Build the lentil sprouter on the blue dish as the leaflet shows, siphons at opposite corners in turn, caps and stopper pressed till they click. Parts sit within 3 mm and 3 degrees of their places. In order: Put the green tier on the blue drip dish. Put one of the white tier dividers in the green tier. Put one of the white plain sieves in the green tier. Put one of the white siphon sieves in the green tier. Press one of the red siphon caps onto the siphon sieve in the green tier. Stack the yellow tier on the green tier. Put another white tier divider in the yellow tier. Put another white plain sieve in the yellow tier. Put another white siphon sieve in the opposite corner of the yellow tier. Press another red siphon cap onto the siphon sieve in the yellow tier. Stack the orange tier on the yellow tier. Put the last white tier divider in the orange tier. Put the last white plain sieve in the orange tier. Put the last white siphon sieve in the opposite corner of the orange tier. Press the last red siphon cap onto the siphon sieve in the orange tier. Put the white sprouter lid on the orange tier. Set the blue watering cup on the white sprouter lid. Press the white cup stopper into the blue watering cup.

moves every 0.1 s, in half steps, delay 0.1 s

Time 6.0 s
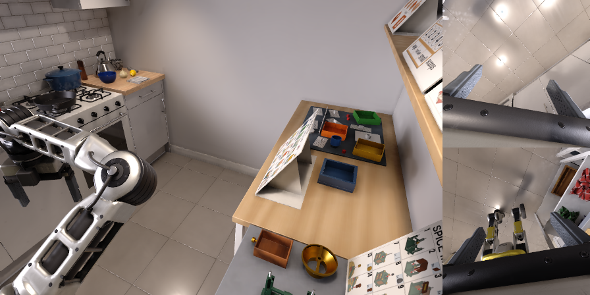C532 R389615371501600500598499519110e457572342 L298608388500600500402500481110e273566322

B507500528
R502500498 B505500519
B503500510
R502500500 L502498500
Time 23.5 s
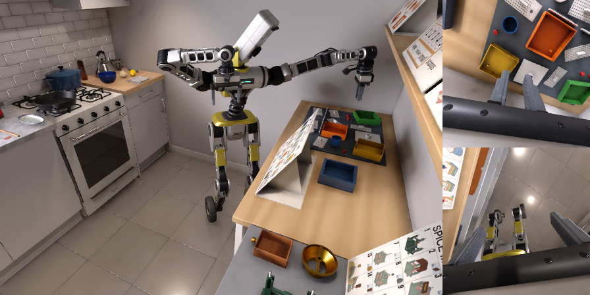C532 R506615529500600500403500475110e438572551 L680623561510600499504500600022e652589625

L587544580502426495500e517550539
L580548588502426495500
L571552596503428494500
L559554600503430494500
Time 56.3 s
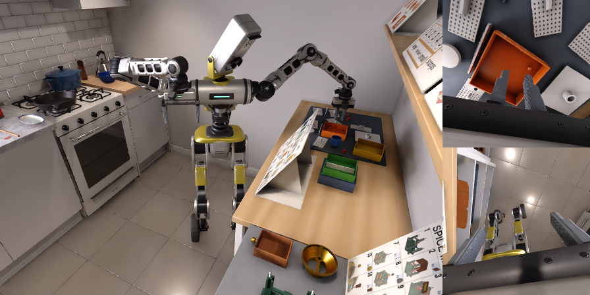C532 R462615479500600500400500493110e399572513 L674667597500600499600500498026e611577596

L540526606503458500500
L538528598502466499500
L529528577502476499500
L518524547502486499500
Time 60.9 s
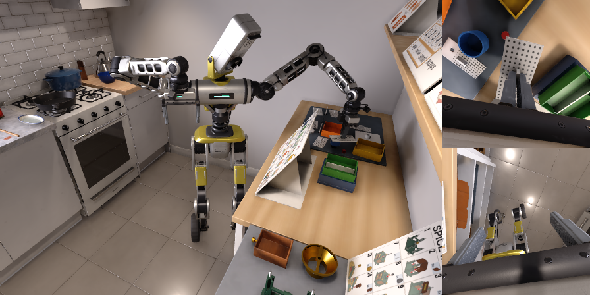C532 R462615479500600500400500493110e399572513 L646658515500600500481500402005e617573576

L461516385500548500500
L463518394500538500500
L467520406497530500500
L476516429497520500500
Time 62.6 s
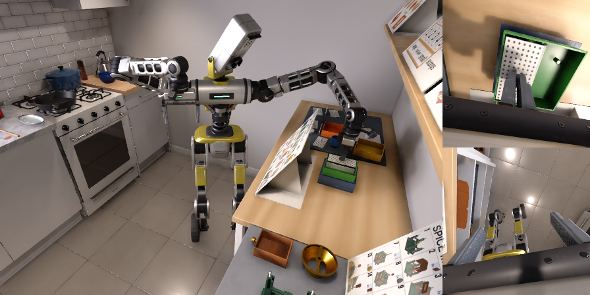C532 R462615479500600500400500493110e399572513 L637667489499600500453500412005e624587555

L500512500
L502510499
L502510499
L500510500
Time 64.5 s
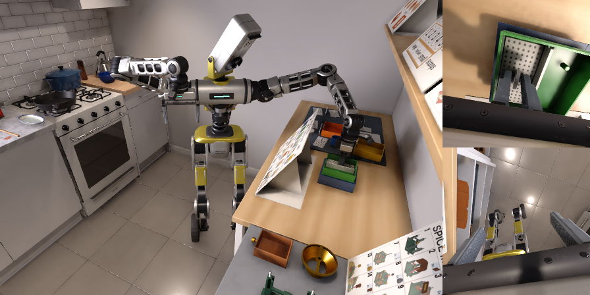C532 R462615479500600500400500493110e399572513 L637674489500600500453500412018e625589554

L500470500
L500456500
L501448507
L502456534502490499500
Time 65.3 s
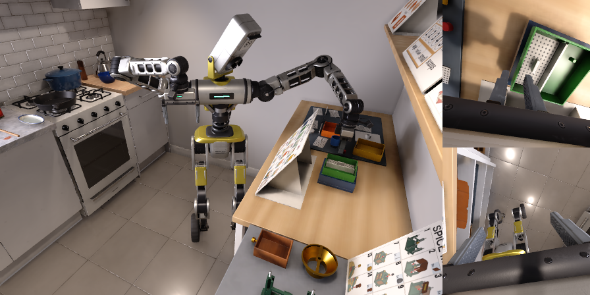C532 R462615479500600500400500493110e399572512 L638661508500600500480500402026e620577572

L506502621501418502500
L508508620500414500500
L506512619502414499500
L505520617503418500500
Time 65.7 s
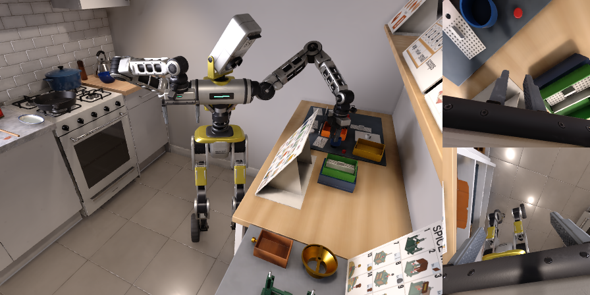C532 R462615479500600500400500493110e399572512 L639662531500600499535499406026e608565584

L505528614501424502500
L507540600500438500500
L506548583502454499500
L502544553503470500500
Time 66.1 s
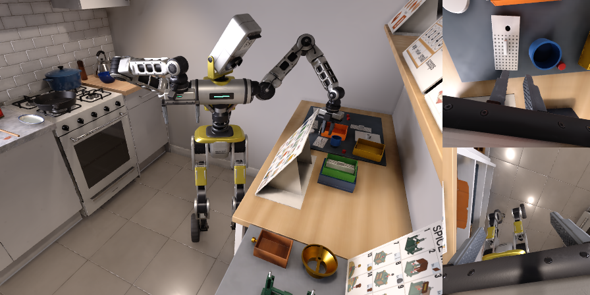C532 R462615479500600500400500493110e399572513 L640670556500600499580499440026e604562589

L501534527501484502500
L503520510
L501506502
hold
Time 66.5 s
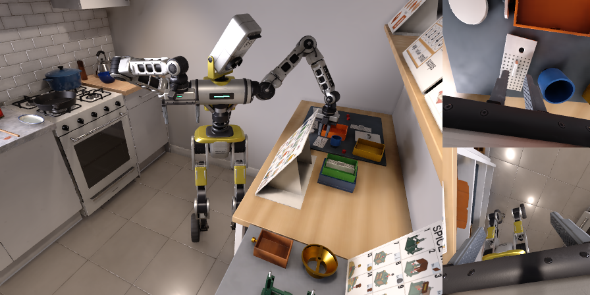C532 R462615479500600500400500493110e399572513 L641675559500600499584500446026e606564588

hold
L498508501
L498518501
L497532503
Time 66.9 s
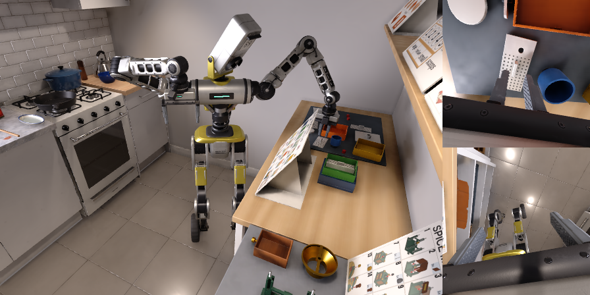C532 R462615479500600500400500493110e399572513 L640676560500600500584500445026e606565588

L496538501502502499500
L497534500
L500524500500500500500
L501512502
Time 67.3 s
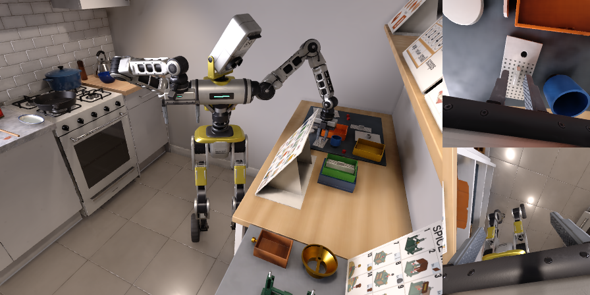C532 R462615479500600500400500493110e399572513 L640683560500600501583500445026e611568584

hold
hold
L499500498500500500474
hold
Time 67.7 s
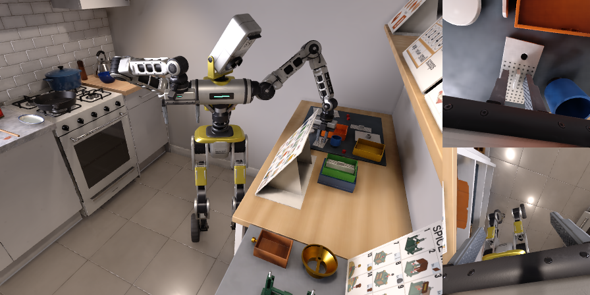C532 R462615479500600500400500493110e399572513 L640684560500600500583500445026e611568584

hold
hold
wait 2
L500484500
L502466499500502500500
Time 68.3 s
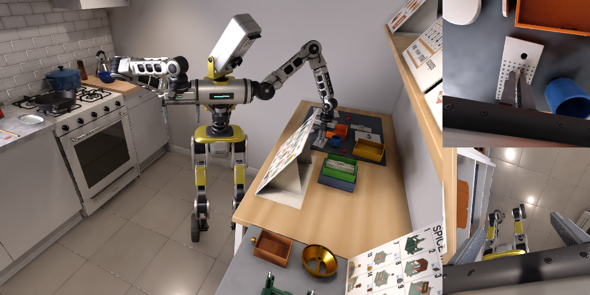C532 R462615479500600500400500493110e399572513 L640683560500600500583500445005e610567585

L502440493500508500500e467476527
L503418482500516500500e458472531
L507408458500528500500e465476521
L511412434500540500500e482488507
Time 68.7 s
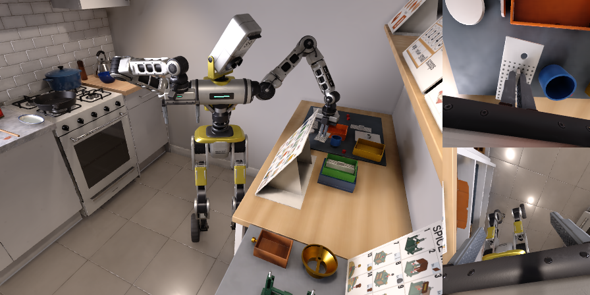C532 R462615479500600500400500493110e399572512 L641667555500600500576500435005e602562590

L513430412500550500500
L514448396500556500500
L507468386500560500500
L499482382500564500500
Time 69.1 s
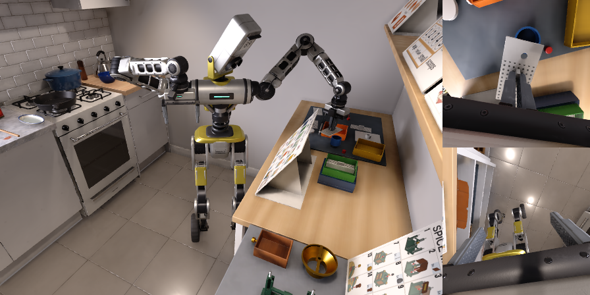C532 R462615479500600500400500493110e399572513 L643655537501600501549500413005e607564584

L487494382498564501500
L479502383498564501500
L471510385500562500500
L465516387499556498500
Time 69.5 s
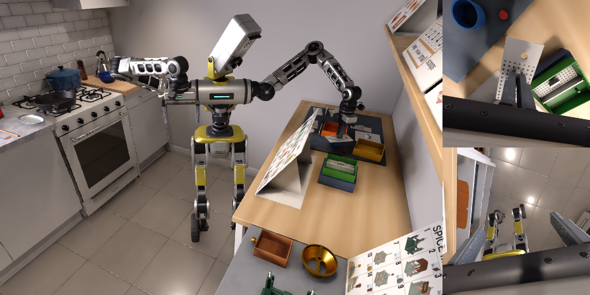C532 R462615479500600500400500493110e399572513 L639654508500600501496501400005e617572570

L464522393497550500500
L466524398497544500500
L470526403498536501500
L475528409498530501500
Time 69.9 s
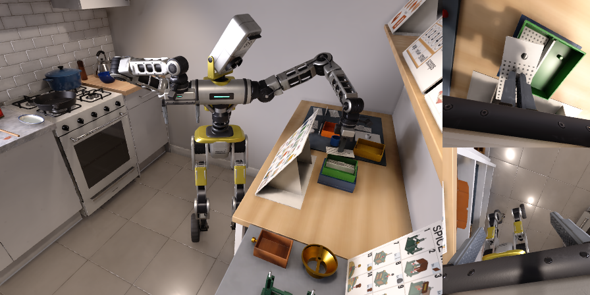C532 R462615479500600500400500493110e399572513 L633659488501600501466501406005e621580552

L483526429497520500500
L489520455497512500500
L495510478
hold
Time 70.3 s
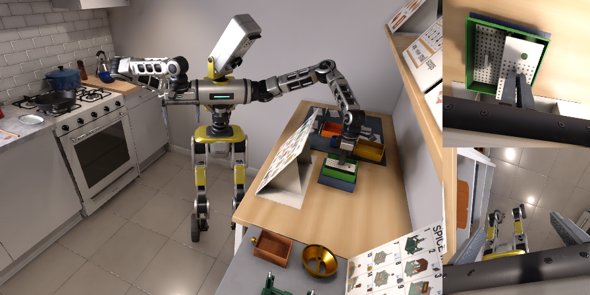C532 R462615479500600500400500493110e399572513 L629664475500600500453500412005e619582541

hold
L500500500
hold
L500504500
L500506500
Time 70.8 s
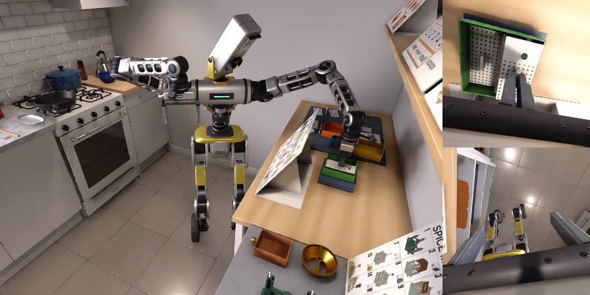C532 R462615479500600500400500493110e399572513 L629664475500600500453500412005e619582541

L501510502
L501512502499500498500
L500512500
L500510500
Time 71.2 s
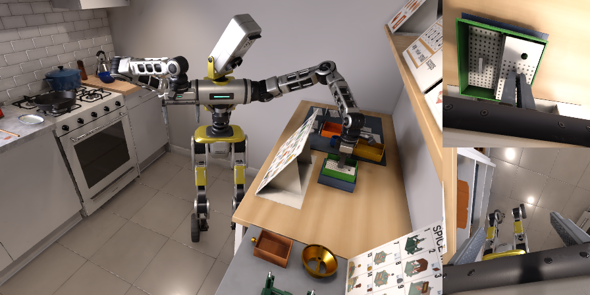C532 R462615479500600500400500493110e399572513 L630667475501600500453500412005e619583541

L500510500
L500512500
L500512500
L500510500
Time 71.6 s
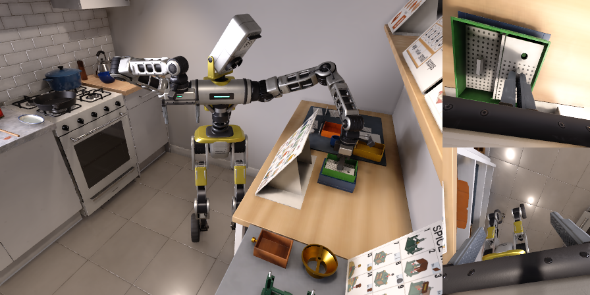C532 R462615479500600500400500493110e399572513 L630669475501600500453500412005e619584540

L500510500
L500510500
L502510499
L500510500
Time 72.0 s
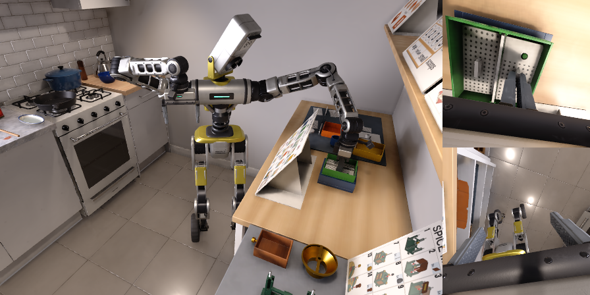C532 R462615479500600500400500493110e399572513 L630672475501600500453500412005e619585539

L500512500
L500512500
L500506500
L500502500
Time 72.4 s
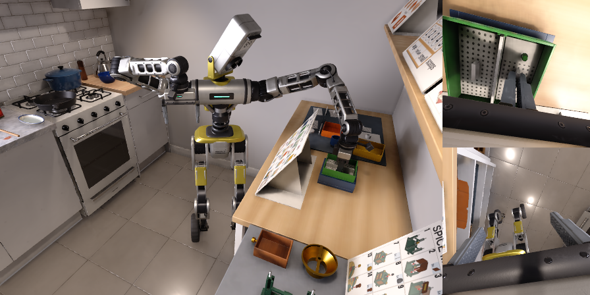C532 R462615479500600500400500493110e399572513 L630673475501600500453500412005e619586538

hold
hold
L500502500500500500513
hold
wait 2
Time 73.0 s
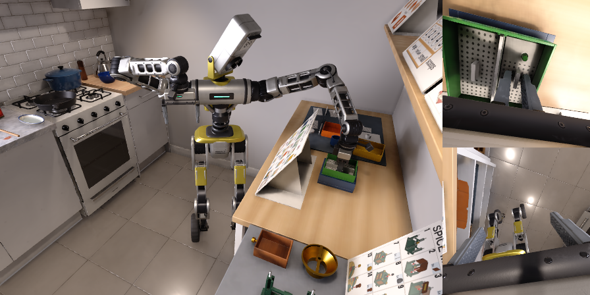C532 R462615479500600500400500493110e399572513 L630674475500600500453500412018e619586538

L500494500
L500478500
L501462502
L501446504
L511442520
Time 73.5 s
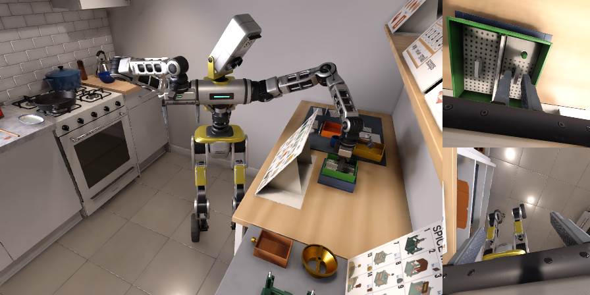C532 R462615479500600500400500493110e399572513 L630666475501600499453500412018e619583541

L531456554502498499500
L548476585502494499518
L554496595501492502500
L554510598501492502500
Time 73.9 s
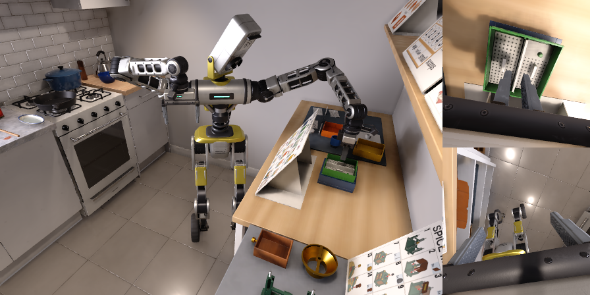C532 R462615479500600500400500493110e399572512 L637659488501600499456500410032e623583558

L556518604501492502500
L560524609502492499500
L561530610502490499500
L560536609503490500500
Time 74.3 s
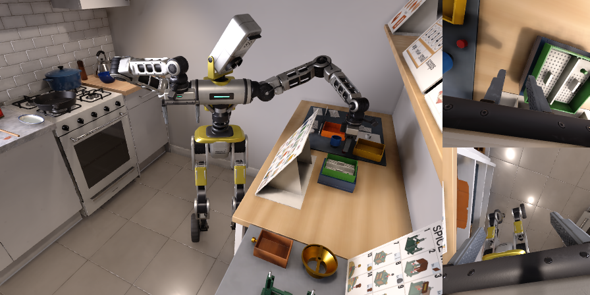C532 R462615479500600500400500493110e399572513 L651665514500600500462500407036e622582574

L555542599501492502500
L549546586500494500500
L535540559502496499500
L518530532502498499500
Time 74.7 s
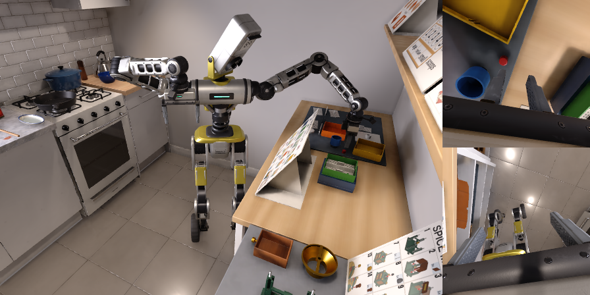C532 R462615479500600500400500493110e399572513 L661674532500600500467500406036e621582579

L506516513
L501506504
hold
hold
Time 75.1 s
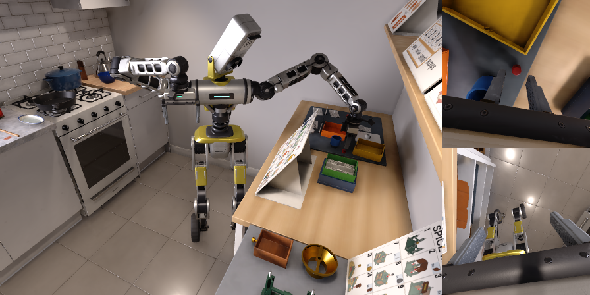C532 R462615479500600500400500493110e399572513 L662676534500600500467500405036e621583579

hold
Le497486484
Le494476471
Le492474468
Le492476468
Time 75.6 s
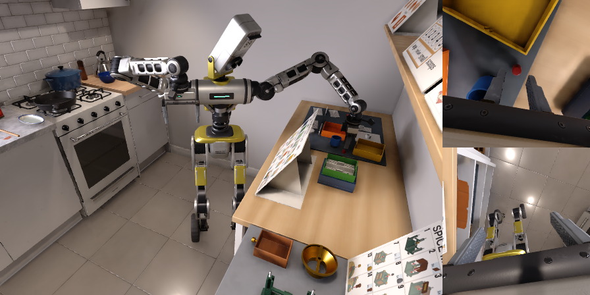C532 R462615479500600500400500493110e399572513 L662676534500600500467500406036e620579575

Le493478467
Le492478465
Le491480466
hold
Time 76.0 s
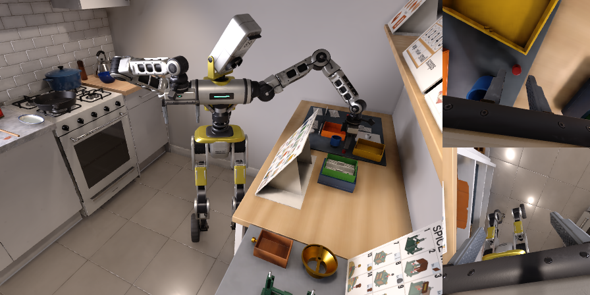C532 R462615479500600500400500493110e399572513 L662676534500600500467500406036e618574567

hold
hold
hold
L500508500
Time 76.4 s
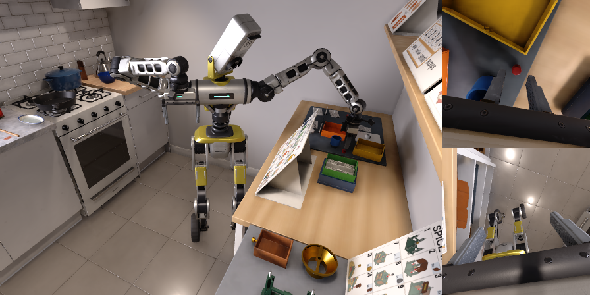C532 R462615479500600500400500493110e399572513 L662676534500600500467500406036e618574567

L500518500
L499530498
L499536498500498500500
L502532499
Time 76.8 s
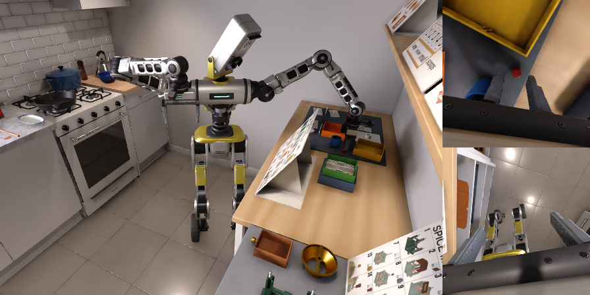C532 R462615479500600500400500493110e399572513 L662681534500600500467500405036e620577565

L502522499
L500510500
hold
hold
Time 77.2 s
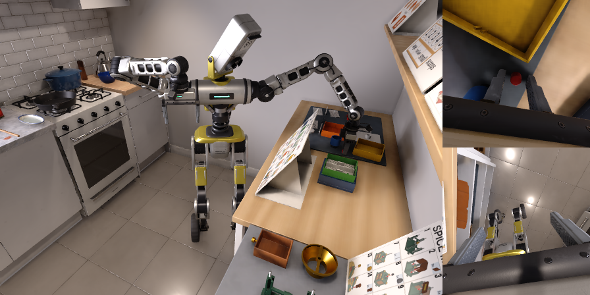C532 R462615479500600500400500493110e399572513 L662685533500600500468500405036e621579565

L500500500500500500464
hold
hold
hold
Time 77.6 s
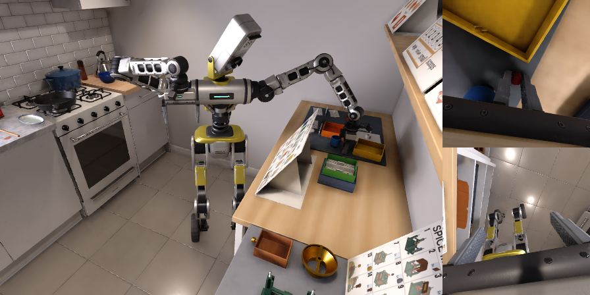C532 R462615479500600500400500493110e399572513 L662685533500600500468500405017e621579565

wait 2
L500484500
L499466496
L491442476500502500500
L482428453500504500500
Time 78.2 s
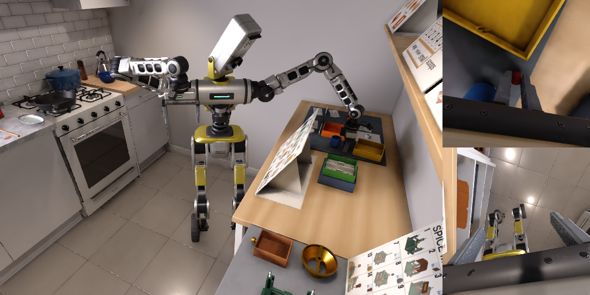C532 R462615479500600500400500493110e399572513 L662680533500600500468500405017e619575565

L471430426501506502500
L461442405501506502500
L458454395500508500500e484484446
L457464390498508501500e486492439
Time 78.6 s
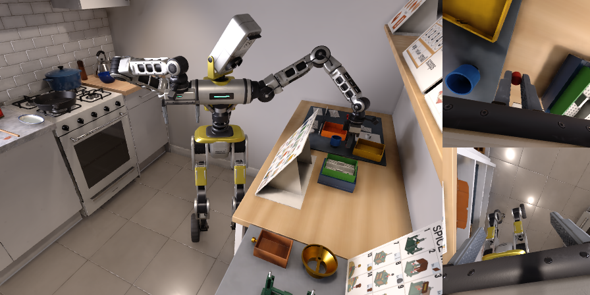C532 R462615479500600500400500493110e399572513 L655666515500600501464501407017e615569557

L456474386498508501500
L455480384500510500500
L455488384500508500500
L455498384497508500500
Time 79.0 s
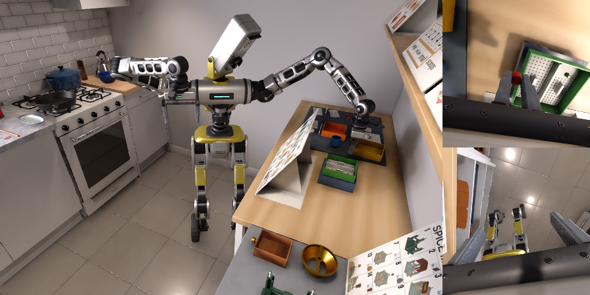C532 R462615479500600500400500493110e399572513 L644660487500600501457501410017e612570541

L459516399497506500500e491534432
L468528420498504501500e495540443
L483534454e498532463
L495532484
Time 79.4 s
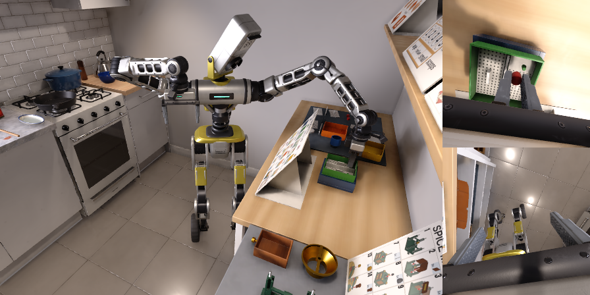C532 R462615478500600500400500493110e399572513 L637665470500600501454501411017e610578528

L502520499
hold
hold
hold
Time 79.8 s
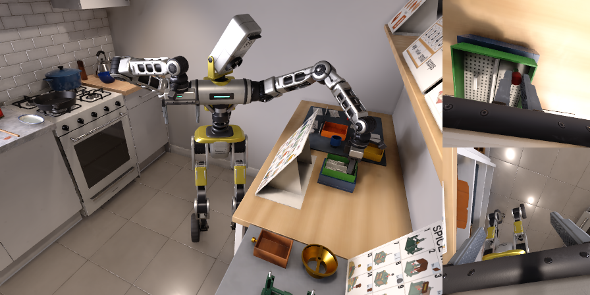C532 R462615479500600500400500493110e399572513 L637668469500600500454500411017e610579527

hold
hold
L500500503
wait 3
L500502500
L500506500
